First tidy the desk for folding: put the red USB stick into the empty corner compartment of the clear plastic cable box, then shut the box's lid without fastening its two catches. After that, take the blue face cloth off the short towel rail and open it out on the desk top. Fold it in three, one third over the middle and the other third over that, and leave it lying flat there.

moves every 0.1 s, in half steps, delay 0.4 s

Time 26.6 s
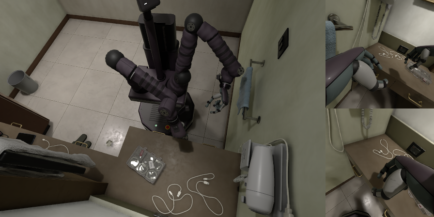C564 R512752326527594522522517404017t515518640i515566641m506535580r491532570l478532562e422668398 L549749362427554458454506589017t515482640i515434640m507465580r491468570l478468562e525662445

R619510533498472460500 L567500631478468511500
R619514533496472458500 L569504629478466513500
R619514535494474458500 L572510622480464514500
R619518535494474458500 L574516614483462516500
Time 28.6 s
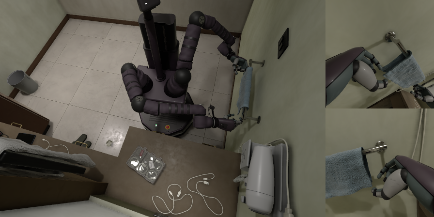C564 R588757347568554550571469437017t515518640i515566641m506535580r491532570l478532562e443722360 L610757428487507401401504513017t515482640i515434640m507465580r491468570l478468562e535688482

hold
hold
L496498499
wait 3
R501498506 L494500491500498500500
R503498516 L490500482500494500500e496492493
R508498531 L483500467500490498500e492486489
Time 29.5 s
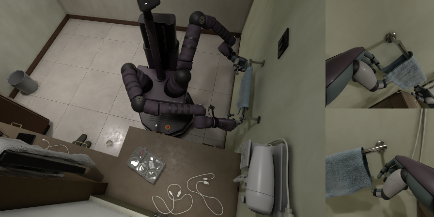C564 R588757347568554550571469437017t515518640i515566641m506535580r491532570l478532562e443722360 L610757427487507401401504513017t515482640i515434640m507465580r491468570l478468562e535688482

R512498540502500498500 L481498457500488498500
R515498546 L481498455500490498500
R513498542 L483498458
R509498535 L487500466
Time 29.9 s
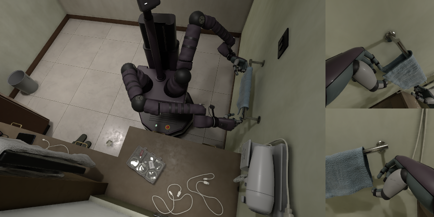C564 R588757348568554550571469437017t515518640i515566641m506535580r491532570l478532562e444722360 L610757426489507401401504511017t515482640i515434640m507465580r491468570l478468562e535688482

R505498525 L489498474
R504500518
L494498493
R498498502
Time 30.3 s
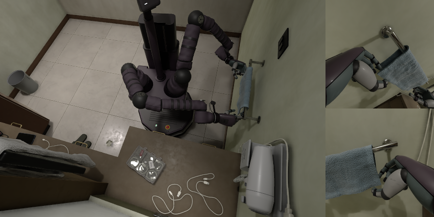C564 R591757355568552551571469437017t515518640i515566641m506535580r491532570l478532562e446717363 L607757418494507400400504506017t515482640i515434640m507465580r491468570l478468562e533685480

Rt500506500i500493500 Lt500493500i500505500
hold
Rt500506499i500493499 Lt500494500i500505500
Rt500505499i500493499 Lt500495500i500505500
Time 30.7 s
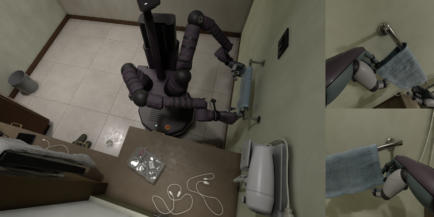C564 R592757358568553550571469436017t515518640i515566641m506535580r491532570l478532562e448714365 L606757416494507400400504506017t515482640i515434640m507465580r491468570l478468562e533685480

Rt500504500i500494500 Lt499496500i500505500
Rt500503500i500495500 Lt499495500i500505500
Rt500503500i500494500 Lt500495500i500505500
Rt500504500i500494500 Lt500495500i500505500
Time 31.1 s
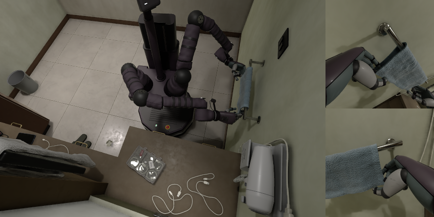C564 R592757358568553551571469437007t515525640i515559641m506535579r491532570l478532562e448713365 L606757416494507400400504506007t515475640i515439641m507465580r491468570l478468562e533685480

Rt500504500i500494499 Lt500495500i500506500
Rt500504500i500494499 Lt500495500i500506500
Rt500505500i500494500 Lt500495500i500506500
Rt500506500i501493500 Lt500493499i500507499
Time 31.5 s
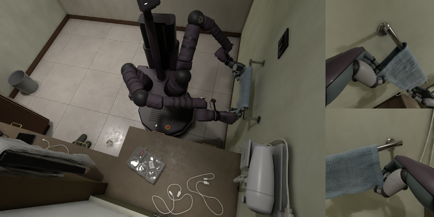C564 R592757358568553551571469437000t515529639i515551641m507535579r491532570l478532562e448713365 L606757416494507400400504506000t515469640i515446641m507465580r491468570l478468562e533685480

Rt501504499i501496498 Lt500492499i501508499
Rt501513496i502487494m500500499r500500499l500500499 Lt501491497i502508496m499500499
Rt502521493i504480490m500500496r500500496l500500497 Lt502482494i503517492m500500497r500499497l500500497
Rt502525492i505475488 Lt502475491i504524488m500500496r500500496
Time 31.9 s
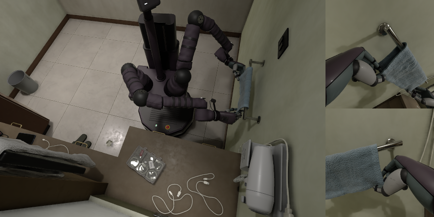C564 R592757358568553551571469437000t515530641i515548642m507535580r491532570l478532562e448713365 L606757416494507400400504506000t514467641i514450642m507465580r491468570l478468562e533685480

Rm500500496r500500496l500501497 Lt503475491i505525488m500500496r500500496l500500497
Rm500500496r500501496l500501497 Lm500500496r500499496l500499497
Rm500500496l500501497 Lm500500496l500499497
Ri505476487m500500496r500501497l500501497 Lm500500496r500499497l500499497
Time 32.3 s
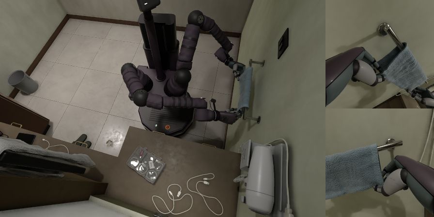C564 R592757358568553551571469437000t515531640i515547642m507535577r491532567l478532560e448713365 L606757416494507400400504506000t514466641i515451642m507465578r491467568l478468561e533685480

Rm500500496r500501497l500501497 Lm500500496r500499497l500499497
Rm500500496r500501497l500501497 Lm500500496r500499497l500499497
Rm500501496r500501497 Lm500500496r500499497l500499497
Rm500501497r500501498l499501498 Lm500499497r500499497
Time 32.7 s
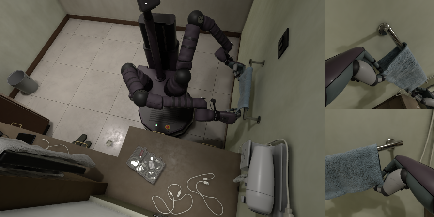C564 R592757358568553551571469437000t515530641i515547642m507536573r491533563l478533556e448713365 L606757416494507400400504506000t515466641i515452642m507465573r491466563l478467557e533685480

Rm500501497r500502499 Lm500499498r500499498l499499499
Lm500498498r500499499l499499499
hold
hold
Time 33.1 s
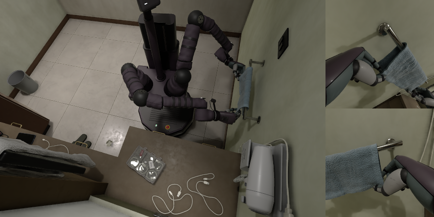C564 R592757358568553551571469437000t515530641i515547642m507537568r491535559l478535553e448713365 L606757416494507400400504506000t515466641i515452642m507464568r491465559l478466553e533685480

hold
hold
hold
hold
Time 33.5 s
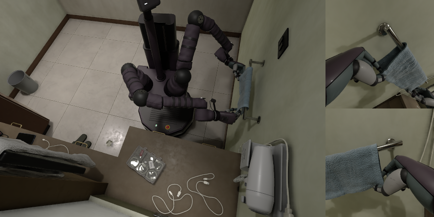C564 R592757358568553551571469437000t515530641i515547642m507537566r491536558l477535552e448713365 L606757416494507400400504506000t515466641i515452642m507462566r491464558l477465552e533685480

hold
hold
hold
hold
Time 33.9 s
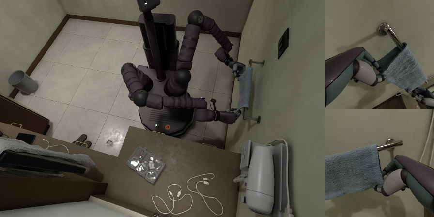C564 R592757358568553551571469437000t515530641i515547642m507537565r491537558l477535552e448713365 L606757416494507400400504506000t515466641i515452642m507462566r491464558l477465552e533685480

hold
hold
hold
hold
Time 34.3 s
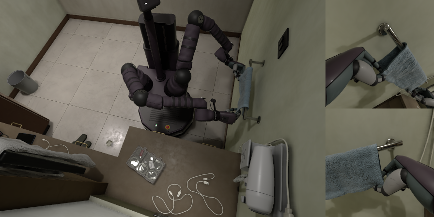C564 R592757358568553551571469437000t515530641i515547642m507537565r491537558l477535552e448713365 L606757416494507400400504506000t515466641i515452642m507462566r491464558l477465552e533685480

hold
hold
hold
hold
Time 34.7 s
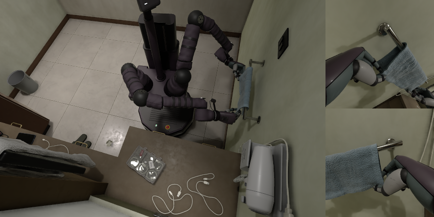C564 R592757358568553551571469437000t515530641i515547642m507537565r491537558l477535552e448713365 L606757416494507400400504506000t515466641i515452642m507462566r491464558l477465552e533685480

hold
R485492505496502503500 L486490503504506499500
R468482513495504505500 L473482506506514499500
R443468520489508508500 L453468509509526496500
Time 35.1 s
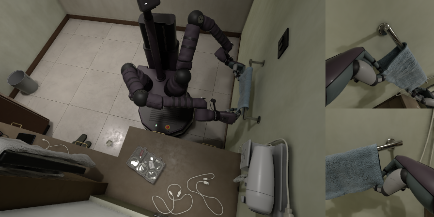C564 R592757358568553551571469437000t515530641i515547642m507537565r491537558l477535552e448713365 L606757416494507400400504506000t515466641i515452642m507462566r491464558l477465552e533685480

R421458522488512511500 L439458512513534493500
R408450521486514513500e462352595 L428448508515540493500
R401446516486516513500e455364603 L425442503515540493500
R396440511484516513500e447378602 L422438495515542493500
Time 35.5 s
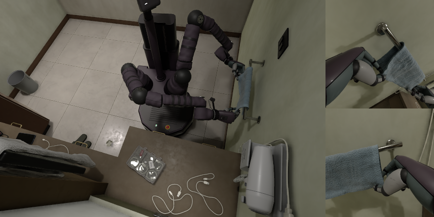C564 R589756359568554549570469436000t515530641i515547642m507537565r491537558l477535552e447710366 L604756416490509401401505510000t515466641i515452642m507462566r491464558l477465552e532683479

R391436506484516513500e435394601 L422434489513540493500
R388432500484516513500e426406599 L422432485513540493500
R385430499484514513500e422420597 L423432481513538493500
R385428497486514511500 L422432477513538495500
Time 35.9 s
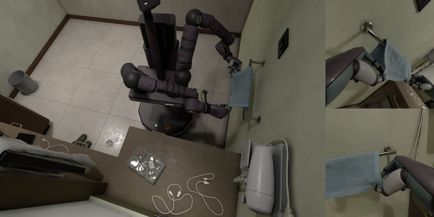C564 R575748362568562539567468433000t515530641i515547642m507537565r491537558l477535552e441687379 L592748418471518406405507531000t515466641i515452642m507462566r491464558l477465552e529675470

R385430497486514511500 L422430475513538495500
R387430496486514511500 L420430475513540495500
R387430494486514513500 L420428475513540493500
R389428494486514513500 L421430471511540494500
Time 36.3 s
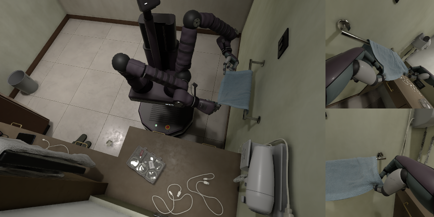C564 R557738361567570527563467430000t515531641i515547642m507537565r491537558l477535552e430671396 L578738416452527416414507551000t515466641i515452642m507462566r491464558l477465552e524666456

R391430487484514513500 L423432464511538494500
R405438466480514510500 L437438441511538492500
R427450439475514509500 L455446417510534488500e447500490
R463468407473514506500 L482464389507528484500e481498487
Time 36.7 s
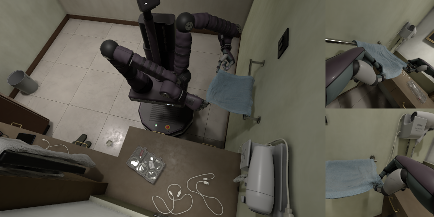C564 R539727360564575516560465428000t514531641i515547642m507537565r491537558l477535552e416662411 L565727413437534431428505569000t514466641i515452642m507462566r491464558l477465552e515662446

R496484387470512502500 L507482372503522483500e511494484
R518498376469510500500 L526496364501516484500e539492482
R527506372467508500500 L535502360499514484500e555492479
R529506370467508500500 L539502360496512482500e562492473
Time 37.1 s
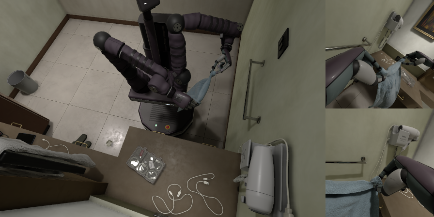C564 R524718353560580502556460427000t514531641i515547642m507537565r491537558l477535552e406659423 L555718404426542447443504582000t514466641i515452642m507462566r491464558l477465552e503661445

R531508369467508498500 L539504360496510482500e567494468
R531508369467508498500 L537504360496508480500e564496463
R531508369467508498500 L535504360498504480500e562496461
R531510369467506500500 L533506361498500478500e553498461
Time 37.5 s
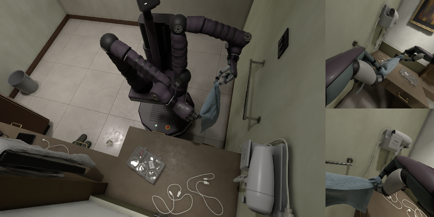C564 R527717332559579486553449432000t514531641i515547642m507537565r491537558l477535552e416660420 L559717383425549456453507588000t514466641i515452642m507462566r491464558l477465552e506660442

R531510369465506501500 L530506363498496478500
R529512372465506501500 L525508371499490476500
R528512374464506501500 L520506376499484476500
R527512382466506503500 L514506385499476474500t503475491
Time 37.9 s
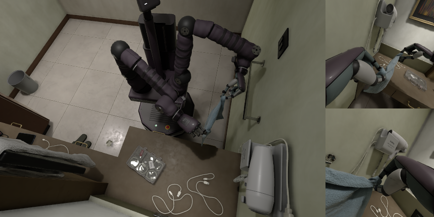C564 R532719310558575470550437440000t515531641i515547643m507537565r491537558l477535552e429664410 L565719360428557459459513590000t514466641i515452642m507462566r491464558l477465552e517659437

R527514389466504503500 L507508394497470474500
R526514397466504505500 L501508406496464472500
R523516403468502504500 L496510417498458472500
R521514414471502506500e553580449 L492508428499456474500e462496506
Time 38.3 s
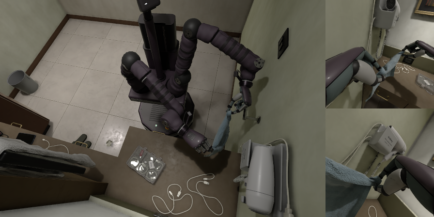C564 R537720288556569454549428452000t515531640i515548643m507537565r491537558l477535552e442673399 L569721339438565456457518588000t514466641i515452642m507462566r491464558l477465552e523659431

R517512421473502506500e545580452 L487510437497454474500
R516512429473500506500e542582455 L487510444497452476500
R517512433475500507500e533586452 L485510448497452476500
R517512433475500507500 L484510450497452476500
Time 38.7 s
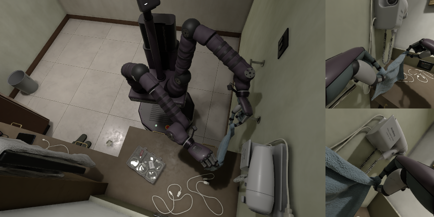C564 R542723270554562442551422464000t515532640i515548643m507537565r491537558l477535552e452685388 L570723322457572446445526579000t514465641i515452642m507462566r491464558l477465552e521659431

R513514432475500507500 L480512449499454476500
R498522437480500510500 L466520454500454480500e492496469
R477532446486500513500 L447530460502456487500
R448540464499500516500 L422542477504462497500
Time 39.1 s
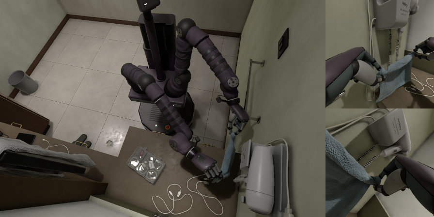C564 R545725258551555434554420475000t515532640i515548643m507537565r491537558l477535552e458698381 L569725311481575437431535563000t514465641i515452642m507462566r491464558l477465552e515658432

R423546483508500521500 L405552495506470507500
R405552497517502523500 L394560509507478515500
R401558506522502526500 L391564516506482519500
R402562510524500526500 L398566519506482521500
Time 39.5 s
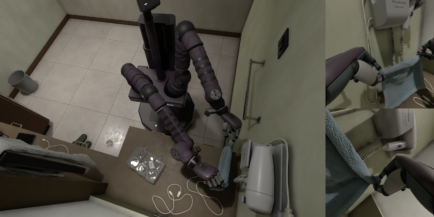C564 R544729247548551429560421484000t515532640i515548643m507537565r491537558l477535552e460712373 L564728303505576435421543544000t514465641i515452642m507462566r491464558l477465552e513658428

R407564513524500526500 L404566519506484519500
R411566516523500524500 L410568520506484519500
R416566519521500524500e457470498 L415572521508484519500e554508442
R416568519521500524500 L416572521508484519500
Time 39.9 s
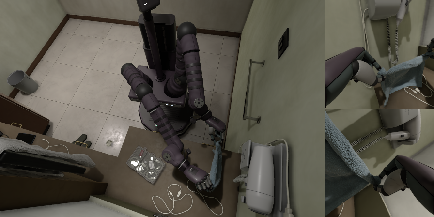C564 R530738246540563433569431477000t515531640i515548643m507537565r491537558l477535552e453707371 L547738303507578438413535534000t514465641i515452642m507462566r491464558l477465552e515658425

R416568519522500526500 L419572522506484519500
R416570517524502526500 L417570523506484521500
R416570519524502526500 L417570523506484521500
R416570519523502524500 L416572521506484521500
